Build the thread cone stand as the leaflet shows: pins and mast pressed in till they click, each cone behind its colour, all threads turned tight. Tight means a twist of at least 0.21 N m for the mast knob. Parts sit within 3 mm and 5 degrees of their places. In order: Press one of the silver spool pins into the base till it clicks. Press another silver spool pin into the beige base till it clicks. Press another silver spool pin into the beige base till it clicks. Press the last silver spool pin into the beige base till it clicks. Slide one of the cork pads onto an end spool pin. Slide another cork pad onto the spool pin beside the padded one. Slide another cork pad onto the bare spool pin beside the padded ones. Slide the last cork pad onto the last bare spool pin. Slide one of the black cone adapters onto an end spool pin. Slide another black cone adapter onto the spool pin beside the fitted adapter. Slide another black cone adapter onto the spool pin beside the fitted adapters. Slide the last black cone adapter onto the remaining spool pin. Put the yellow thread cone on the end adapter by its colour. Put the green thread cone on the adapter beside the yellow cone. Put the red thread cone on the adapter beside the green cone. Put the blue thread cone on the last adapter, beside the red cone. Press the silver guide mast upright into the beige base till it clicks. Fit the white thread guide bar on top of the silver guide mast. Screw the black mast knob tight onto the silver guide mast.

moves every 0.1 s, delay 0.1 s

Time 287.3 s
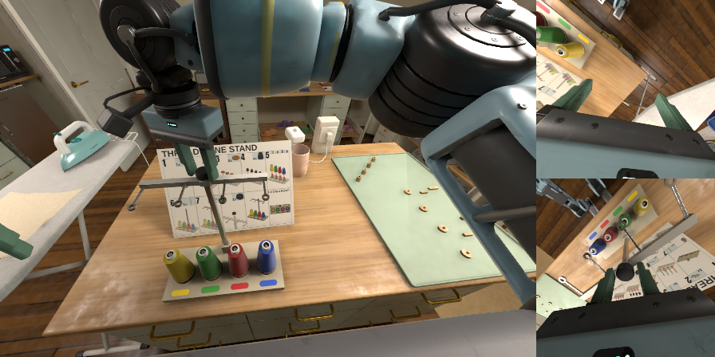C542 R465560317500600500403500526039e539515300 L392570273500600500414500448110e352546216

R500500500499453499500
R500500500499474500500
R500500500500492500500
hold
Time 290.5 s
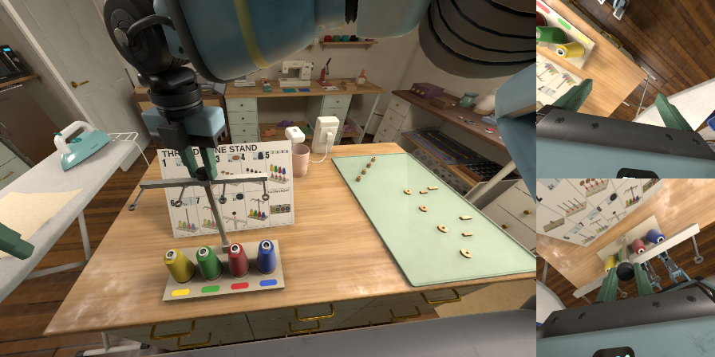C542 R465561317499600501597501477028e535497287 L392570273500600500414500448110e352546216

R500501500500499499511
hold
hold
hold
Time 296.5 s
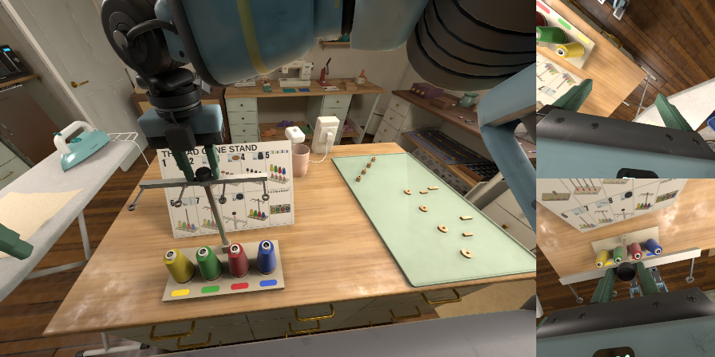C542 R465561317500600500598500520039e536499289 L392570273500600500414500448110e351546216

R500499500499446500500
R500500500499447500500e503512510
R500500501498447500500
R500500501498446500500e502510507
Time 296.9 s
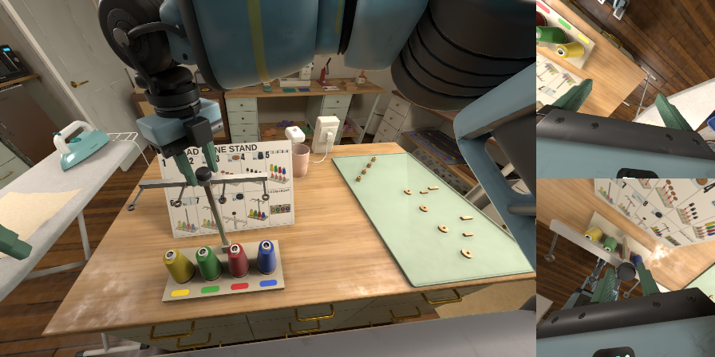C542 R465561316500600501552499585039e538505294 L392569273500600500414500448110e352545216

R500501500499446501500
R499500499499446501500
R500501500499446500500
R500500501499446500500
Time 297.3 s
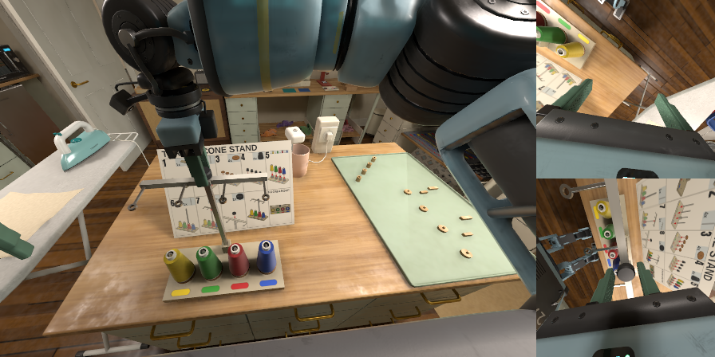C542 R465561317500600500472500596039e539510298 L392570273500600500414500448110e351546216

R500500500499447500500
R500500500499447500500e500508504
R500500500499446500500
R499499500499446500500
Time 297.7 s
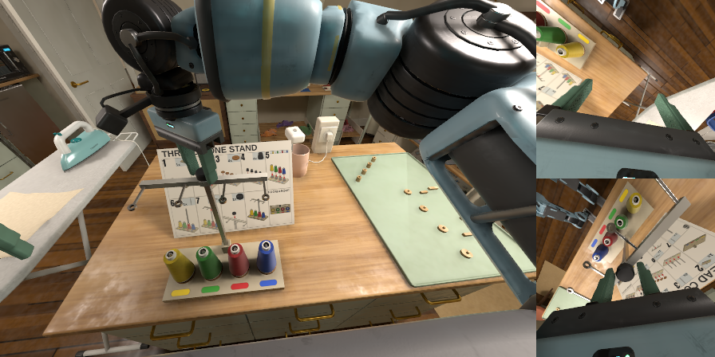C542 R465561317500600500411500545039e539515300 L392570273500600500414500448110e352546216

R500500500499447500500
R500500500499463500500
R500500500500485500500
hold
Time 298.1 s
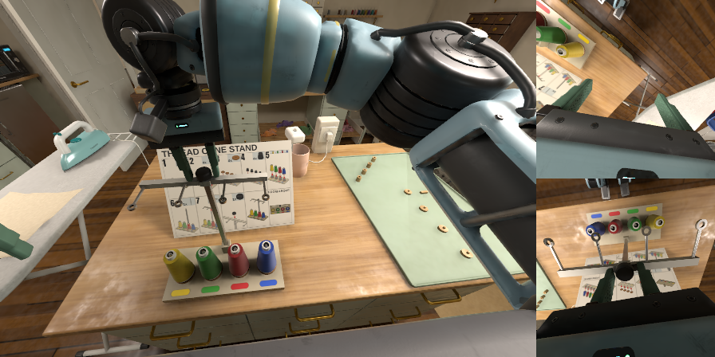C542 R465561317500600500403500475039e539519302 L392570273500600500414500448110e352546216

R500500500500500500461
hold
R499501500500500500500
hold
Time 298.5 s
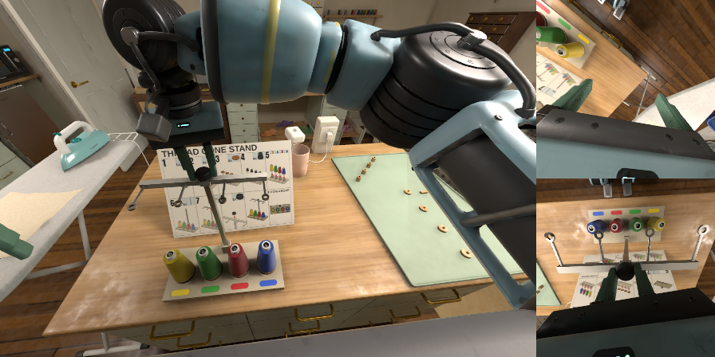C542 R465561317500600500404500472029e539519302 L392570273500600500414500448110e351546216

hold
R499501500500516500500
R499501500501539500500e501491496
R499501500501552500500
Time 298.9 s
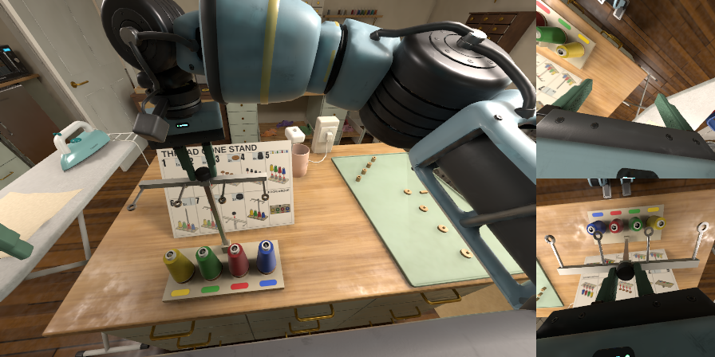C542 R465561317500600500402500482029e539519302 L392570273500600500414500448110e351546216

R499501500501555500500
R499501500501555500500
R499501500501555500500e498487494
R499501500502555500500
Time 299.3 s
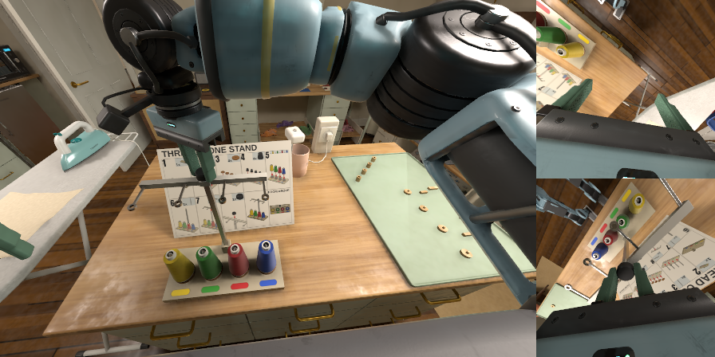C542 R465561317500600500419500558029e539515300 L392570273500600500414500448110e351546216

R499501500502555499500
R499501500502555500500
R499501500502555500500
R499501500502554500500e498488492
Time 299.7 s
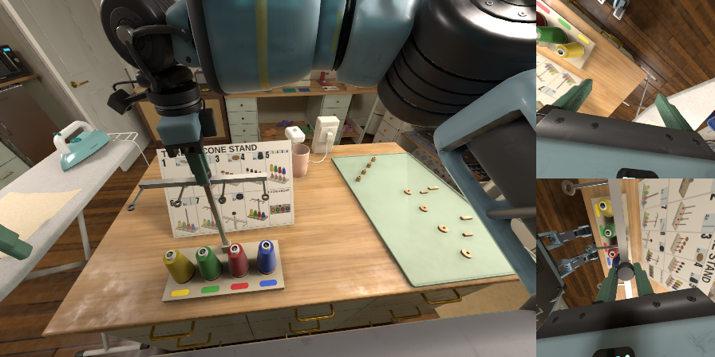C542 R465560317500600500490500599029e539509297 L392570273500600500414500448110e351545216

R499502500502554499500
R499502500502555499500
R500502500502555499500e496485488
R500502500502555499500
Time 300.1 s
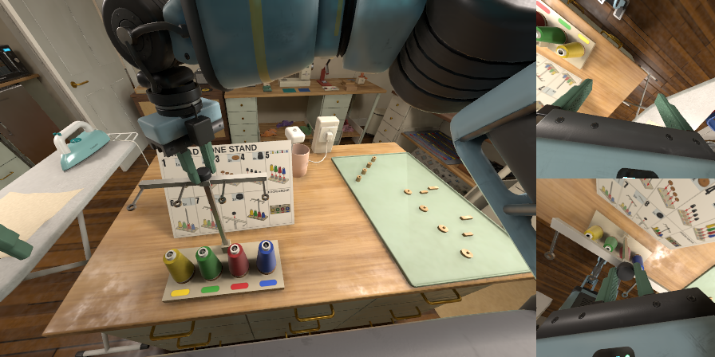C542 R465560317500600499567501574029e538505294 L392570273500600500414500448110e351546216

R500502500502554498500
R500502500502554498500
R500502500501554498500
R500502499501538499500
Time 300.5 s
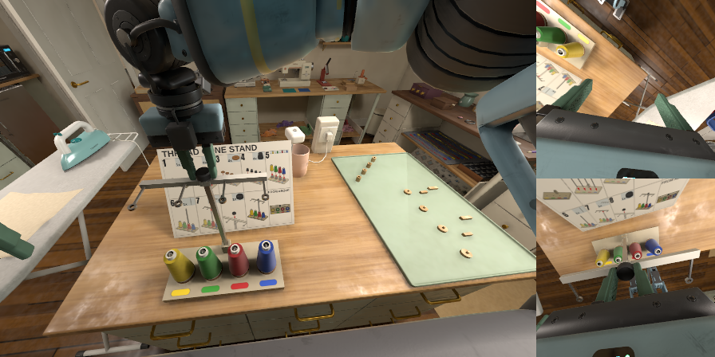C542 R465561317499600500600501501029e536499289 L392570273500600500414500448110e351546216

R500502499500516499500
hold
R500502500500500499500
R500502500500499499511
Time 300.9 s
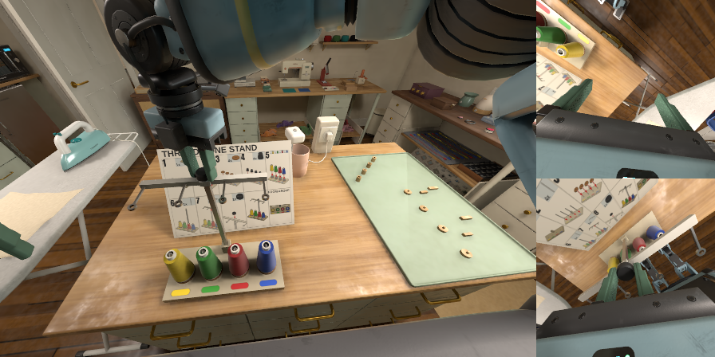C542 R465561317499600500594501466029e535497287 L392570273500600500414500448110e351546216

hold
hold
hold
hold
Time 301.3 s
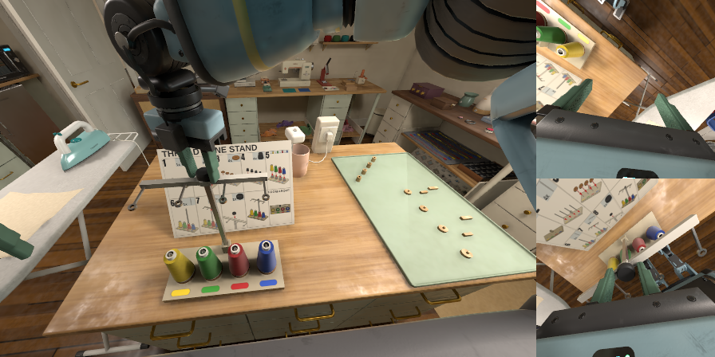C542 R465561317500600500594500467040e535497287 L392570273500600500414500448110e352546216

R500500500499485500500e500501500
R500500500499464500500
R500500500499452500500
R500499500499449500500
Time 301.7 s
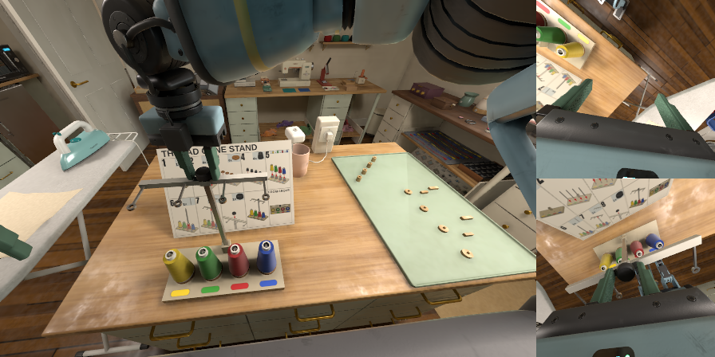C542 R465561317500600500600500502040e535498288 L392569272500600500414500448110e352545216

R500500500499449500500
R500500500499450501500
R500500500499450501500
R500500501499450500500e502509507
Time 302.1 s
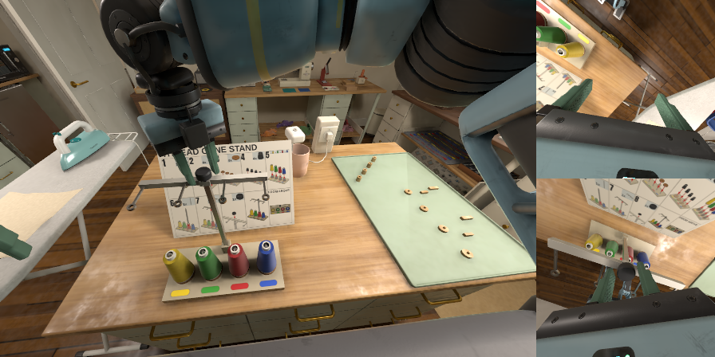C542 R465561316500600500570500571040e538503293 L392569273500600500414500448110e352545216

R499500500499449500500
R499500500499449500500
R500500500499450500500
R500500500499450500500
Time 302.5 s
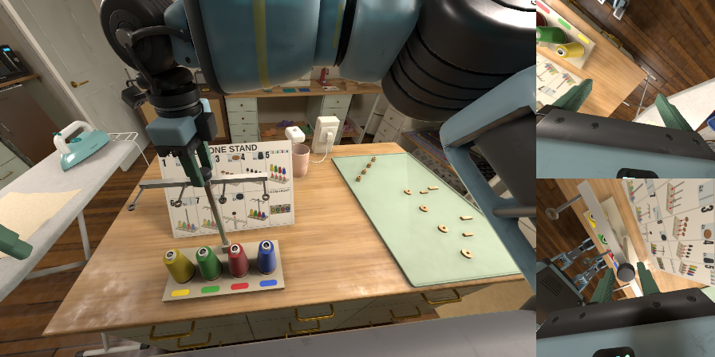C542 R465561317500600500500500600040e539508296 L392570273500600500414500448110e352545216

R500500500499449500500
R500500500499449500500e501509505
R500500500499450500500
R500500500499450500500
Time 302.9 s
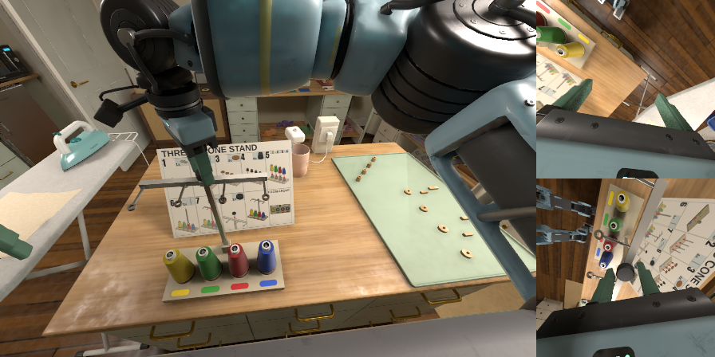C542 R465561317500600501430500571040e539513299 L392570273500600500414500448110e352546216

R500501500498450500500
R500500500499450500500e499506503
R500500500500465500500
R500499500500485500500
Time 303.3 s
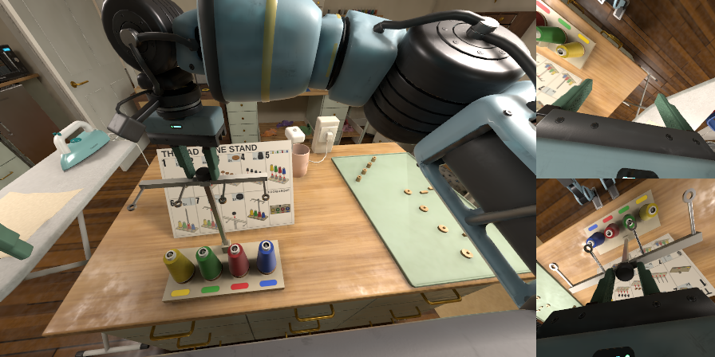C542 R465561317500600501400500506040e539517301 L392570273500600500414500448110e352546216

hold
R499500500500500500460
hold
R500500500
